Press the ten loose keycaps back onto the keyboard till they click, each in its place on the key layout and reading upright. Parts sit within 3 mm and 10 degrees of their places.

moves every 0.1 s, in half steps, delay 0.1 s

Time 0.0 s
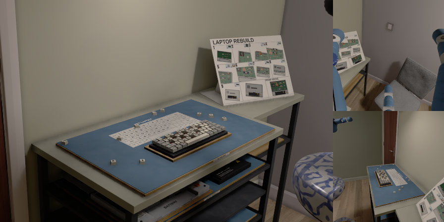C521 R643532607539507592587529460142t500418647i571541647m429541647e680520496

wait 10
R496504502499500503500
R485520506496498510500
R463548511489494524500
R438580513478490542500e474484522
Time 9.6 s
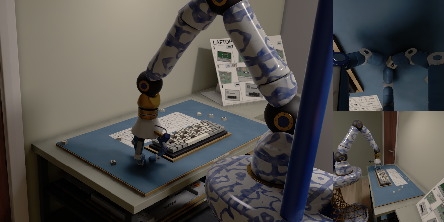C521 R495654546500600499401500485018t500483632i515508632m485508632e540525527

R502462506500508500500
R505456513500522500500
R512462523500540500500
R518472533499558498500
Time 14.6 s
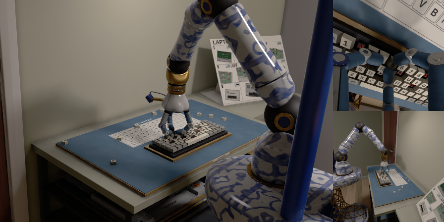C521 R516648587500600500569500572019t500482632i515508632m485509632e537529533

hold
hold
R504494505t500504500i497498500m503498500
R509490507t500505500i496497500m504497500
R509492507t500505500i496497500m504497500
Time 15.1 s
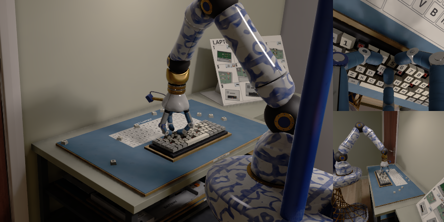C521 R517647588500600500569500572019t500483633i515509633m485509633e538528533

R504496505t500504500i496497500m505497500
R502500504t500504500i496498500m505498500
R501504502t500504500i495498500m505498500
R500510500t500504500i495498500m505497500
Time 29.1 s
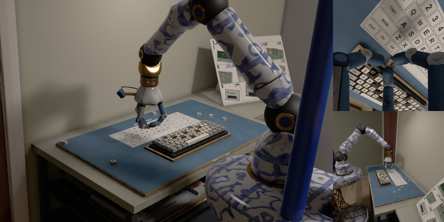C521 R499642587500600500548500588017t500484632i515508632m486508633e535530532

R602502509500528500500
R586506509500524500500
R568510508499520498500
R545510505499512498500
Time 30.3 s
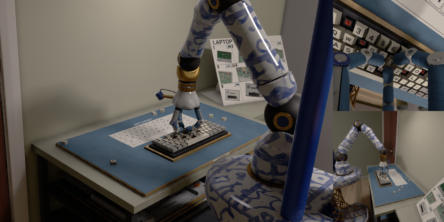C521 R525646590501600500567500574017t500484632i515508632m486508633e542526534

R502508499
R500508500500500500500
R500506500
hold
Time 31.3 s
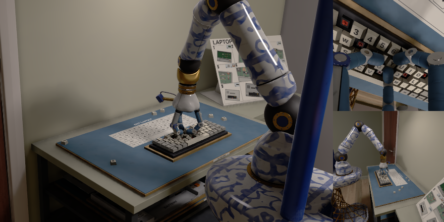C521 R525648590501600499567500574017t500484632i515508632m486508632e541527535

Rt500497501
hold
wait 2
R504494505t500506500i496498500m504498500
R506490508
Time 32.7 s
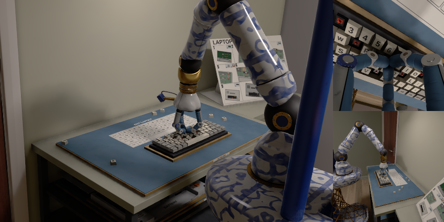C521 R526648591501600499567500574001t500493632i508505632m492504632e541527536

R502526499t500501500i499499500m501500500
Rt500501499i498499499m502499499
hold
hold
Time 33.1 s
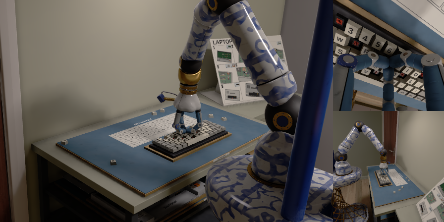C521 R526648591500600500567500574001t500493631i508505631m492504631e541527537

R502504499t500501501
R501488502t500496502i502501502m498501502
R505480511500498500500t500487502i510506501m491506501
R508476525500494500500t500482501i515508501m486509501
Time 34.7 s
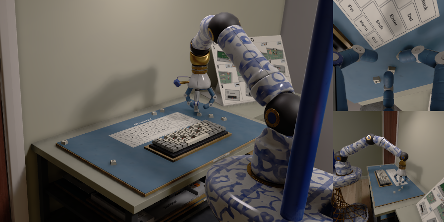C521 R542647647507600496522502598037t500473633i523513632m477513632e548555575

R500516511502496499500
hold
R500500500
hold
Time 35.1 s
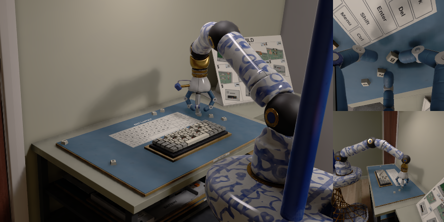C521 R543651651508600497518501598037t500473633i523513632m477513632e549560577

R500500500t500505499i498499500m502499500
R499510498502502499500t500511499i493496500m507496500
R499518498502504499500t500512500i490494500m510494500
R500514500t500499500i499500500m501499500
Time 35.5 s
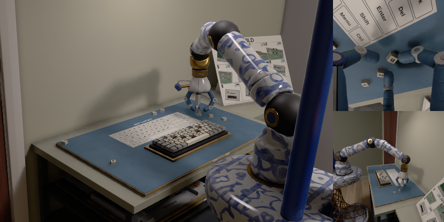C521 R542653651508600498519500598027t500481632i519511633m481511633e549560577

R500508500t500499500i498499499m501499499
Rt500501500i496498500m503498500
Ri496498500
Rt500504500i496498500
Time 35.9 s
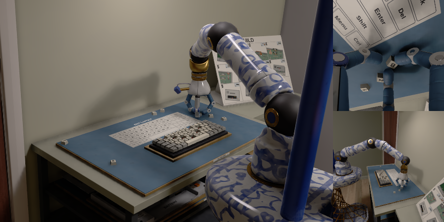C521 R542654651508600498520500598019t500483633i514509633m485509632e548561578

Rt500501499i498499499m502499499
hold
hold
hold
R502488499
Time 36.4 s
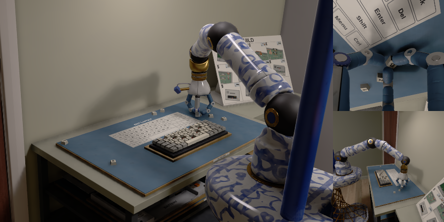C521 R542654651508600498520500598016t500484632i514508633m485508633e548561578

R501472497500498500500
R498460490500490500500e497474484
R496454480501478502500e496460476
R495458463499458503500
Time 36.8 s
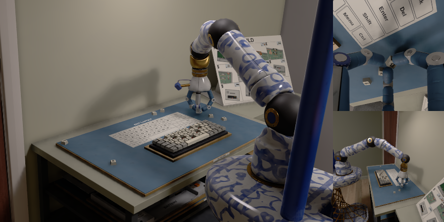C521 R543649650508600499517500599016t500484632i514507633m485508633e548557576

R495468446498440501500
R491482428498420501500
R488492414499404503500
R488496410499398503500
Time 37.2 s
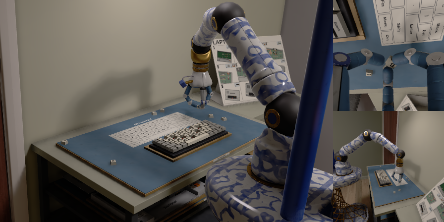C521 R541642639506600502473500596016t500484632i514507633m485508633e550543566

R489498411498398501500
R489500411496398500500
R488500410496400500500
R489500411496400500500
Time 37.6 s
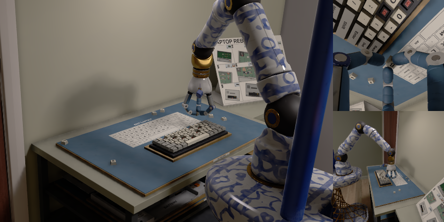C521 R538642619502600504413500549016t500484632i514507633m485508633e557529555

R489500411495398498500
R487502412495398498500
R488504414495402498500
R489508428495416498500
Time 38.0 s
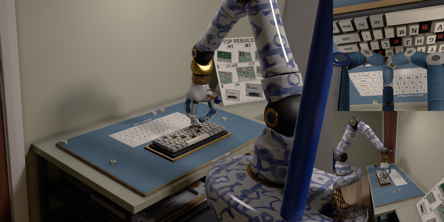C521 R535642599500600502404500473016t500484632i514507633m485508633e564522547

R491512443497434497500
R495512463497458499500
R498508479498476501500
R499504492498490501500
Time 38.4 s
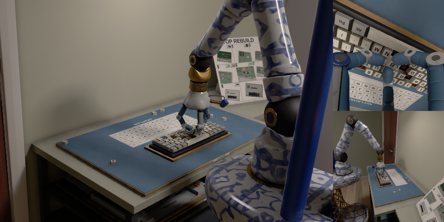C521 R534644586501600500429501430016t500484632i514507633m485508633e566520543

hold
hold
hold
R500504500500502500500
R499510498500504500500
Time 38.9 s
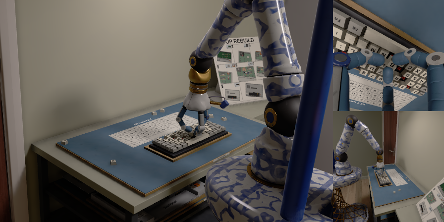C521 R534645585500600500432500426016t500484632i514507633m485508633e566520544

R499510498
R500510500
R500508500
R500506500
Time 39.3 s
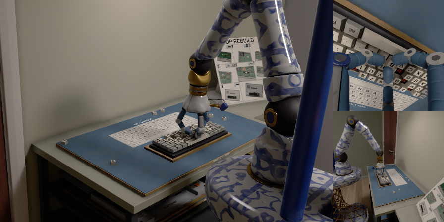C521 R534647585500600500431500428016t500484632i514507633m485508633e565521545

hold
hold
hold
Rt500499500i500500499m501501499
Rt500497501i501502500m499502500
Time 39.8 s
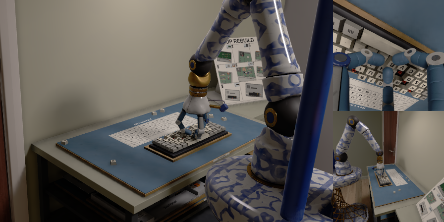C521 R534648585500600500431500428016t500484632i514507632m485507633e565521545

Rt500496501i503502500m498502500
Ri503502501
hold
hold
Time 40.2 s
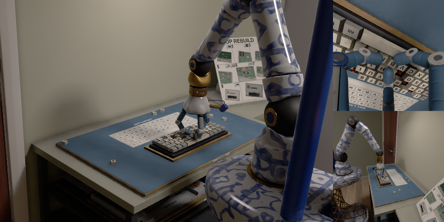C521 R534648585500600500431500428022t500481632i516509632m483509632e565521545

Ri501501500
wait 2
R496494495t500505500i496498500m504498500
R492490492
R492492492t500505500m504498500
Rt500504500i496498500m504498500
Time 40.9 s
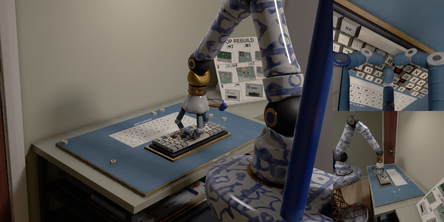C521 R532646584500600500431500428015t500485633i513508632m487508633e565520544

R497502499t500504500i496498500m504498500
R500504500t500504500i496498500m504497500
R500510500t500504500i496497500m504497500
R500516500t500505500i496497500m504497500
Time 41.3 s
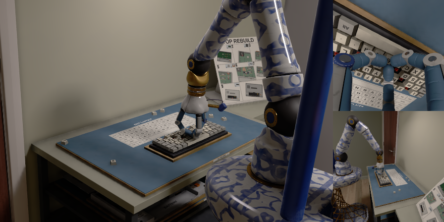C521 R532647584500600500431500428006t500490633i510506632m490505633e565520544

R500520500t500505500i496497500m505498500
R502524499i496498500m504498500
R502526499t500503501i496498501
hold
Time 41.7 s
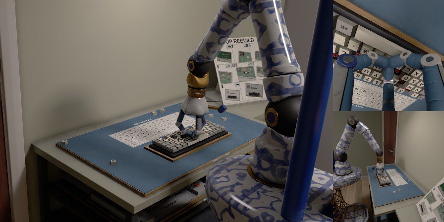C521 R532648584500600500431500428000t500493632i508504632m492504632e564521545

hold
R502506499t500492501i506503501m495503501
R502490499t500484502i512507501m488507501
R506480508t500476500i519511499m481511499
R513476521500502500500t500484501i514508500m487508500
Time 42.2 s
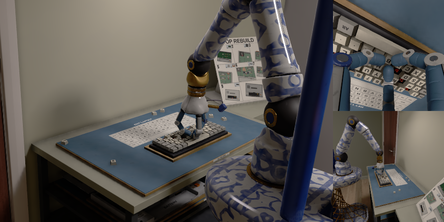C521 R533646584500600500431500428026t500478633i517510632m483510632e565520544

R524482542500506500500t500495499i506503500m494504500
R537486562500508500500m499500501
R549492579500508500500
R555498594500510500500t500501500
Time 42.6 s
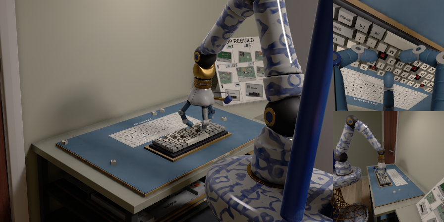C521 R539643595500600499428499431039t500472633i524513632m476514633e568521546

R557500600500512500500t500501500m501500500
R559500599502512499500
R559498599502510499500e512532549
R559500599502510499500
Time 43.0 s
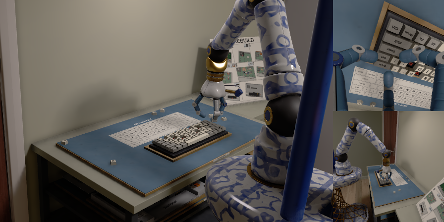C521 R551643616500600499422499437038t500473633i523513632m477513633e572526557

R559504599502512499500
R558508597502512499500
R548522582502508499500
R535534563502506499500
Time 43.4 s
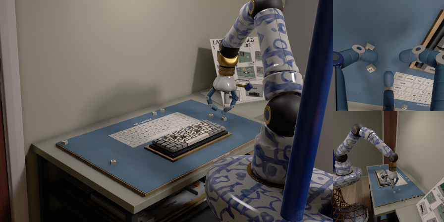C521 R564644638500600499417499444037t500473633i523513632m477513633e576536569

R524534542502506499500
R514528522
R506514508
R501504502
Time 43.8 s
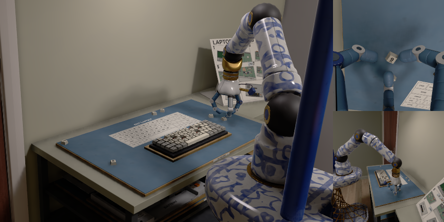C521 R569651646500600498416499446037t500473633i523513632m477513633e578545577

hold
hold
R498510501t500505500i495498500m505497500
R498518501t500511500i491495500m510494500
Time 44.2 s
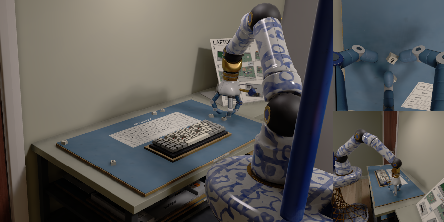C521 R568652646500600499416500446035t500475633i523513632m478513633e578546578

R500516500t500511500i490494500m510494500
R499510498t500499499i498499499m502499498
Rt500499499i498499499m502499498
Rt500502500i497498500m502499500
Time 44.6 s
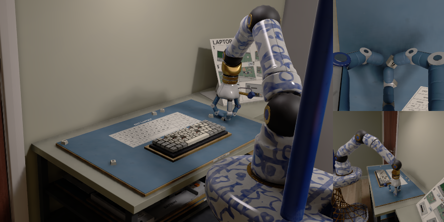C521 R568654646500600499416500446021t500480632i516509632m485509632e578547578

Rt500503501
R500500500501500502500t500504501i501501501m499500501
R500500500t500500499i498500498m502499498
Rt500499499i498500498
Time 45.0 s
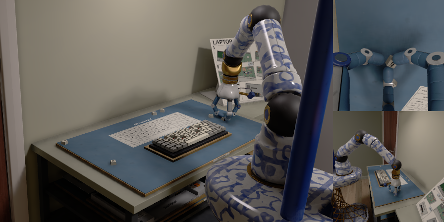C521 R568654646500600499416499446017t500485633i515508633m486508633e578547578

Rt500500499i496498498m504499498
Rt500501500i497499499m504499499
hold
hold
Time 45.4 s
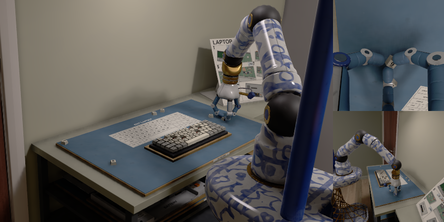C521 R568654646500600499416499446016t500485632i515507633m486507633e578547578

Ri496499499
R500498500
R500488500
R499474498
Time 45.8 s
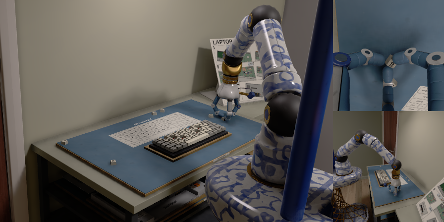C521 R568653646500600499416499446016t500485632i515507633m486507633e578547578

R495460493500510500500
R491454489500522500500
R483460479500540500500
R472470469500560500500
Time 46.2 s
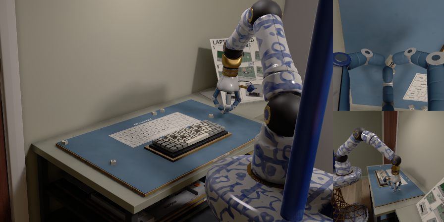C521 R566644643500600500408500462016t500485632i515507633m486507633e576541573

R461484458500578500500
R455492450498590501500
R454496448498596501500
R454498448500600500500
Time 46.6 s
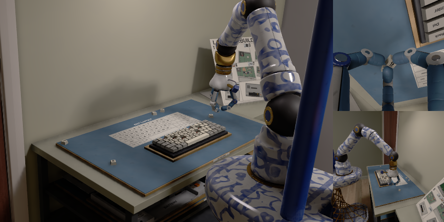C521 R557642633500600500403500526016t500485632i515507633m486507633e567534565

R452500448500600500500e449482461
R452500448499598503500e451486460
R452500448499598503500
R454500448498598501500
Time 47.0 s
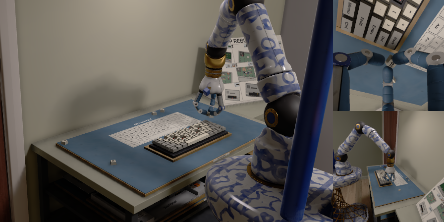C521 R547642621500600501448499585016t500485632i515507633m486507633e557531556

R453500446498598501500
R452500448498598501500
R452500448498598501500
R455504450498596501500
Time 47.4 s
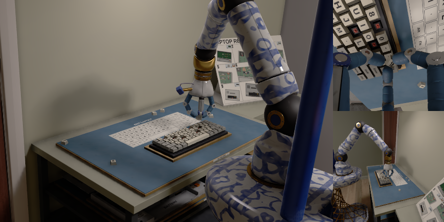C521 R536642610500600500520500598016t500485632i515507633m486507633e548529547

R462508455498582501500
R470510465498564501500
R480510478500542500500
R489510489500524500500
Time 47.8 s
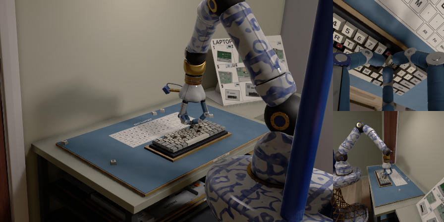C521 R530644602500600500562500578016t500485632i515507633m486507633e543529542

R496506495
hold
R500498500500500500500
hold
hold
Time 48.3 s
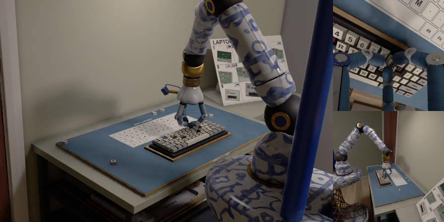C521 R529645601500600500568500574016t500485632i515507633m486507633e541529541

R503500501500498500500
R505502502500496500500
R505506502
R503508501
R500508500
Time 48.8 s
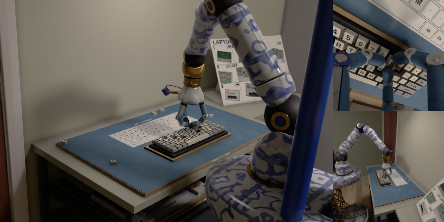C521 R530646602500600500566500575016t500485632i515507633m486507633e541529541

R499508498
R499508498
R500506500
hold
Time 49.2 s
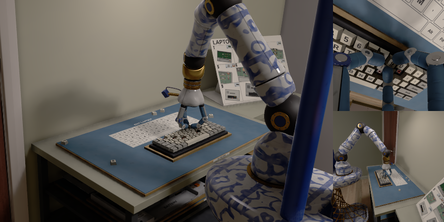C521 R530648601500600500566500575016t500485632i515507633m486507633e541530542

hold
hold
Rt500499500i498500498m502501499
Rt500497501i500501499m499502500
Rt500496501i502502499m497503500
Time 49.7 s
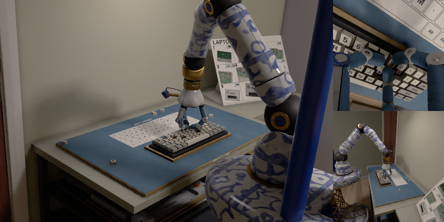C521 R530648602500600500566500575016t500484632i515507633m486507633e541530542

Ri502502500m497503500
Ri502502500
Rt500499500
hold
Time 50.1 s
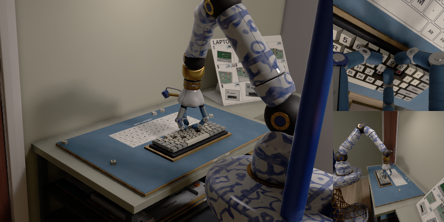C521 R530648602500600500566500575023t500481633i517510633m483510633e541530542

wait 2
R502494504t500505500i496497500m504498500
R505490507
R505492507t500505500i496498500m504497500
R504498505t500504500i495498500m504497500
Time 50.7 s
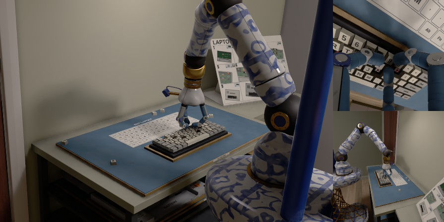C521 R530646602500600500566500575015t500485633i514508633m486508633e541530542

Rt500504500i496498500m504497500
R500504500t500504500i496497500m505498500
R500510500t500504500i496497500m505498500
R500518500t500505500i496497500m505498500
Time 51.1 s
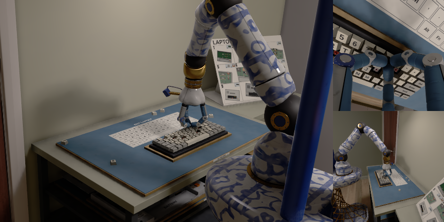C521 R531647603500600500566500575004t500491633i509505633m492505633e541531543

R500520500t500505500i495498500m505497500
R500524500t500502500i498499500m502499500
R500526500i498499499m502498499
hold
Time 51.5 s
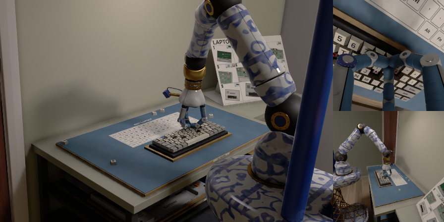C521 R530648603500600500566500575000t500492632i508504632m493504632e541531544

Rt500501500
Rm502498500
R500520500
R500504500t500496502i502501502m497501502
R501488502t500488503i510506502m490506502
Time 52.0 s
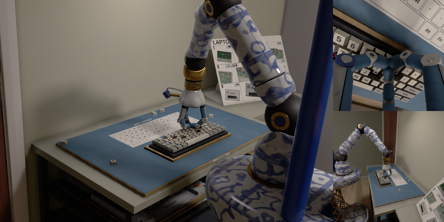C521 R530648603500600500566500575001t500492631i508504631m493504631e541531544

R506480508500504500500t500482503i515509502m485509502
R510478518500508500500m487508501
R518482538500516500500t500492500i508505500
R527488558500524500500t500498499m496502500
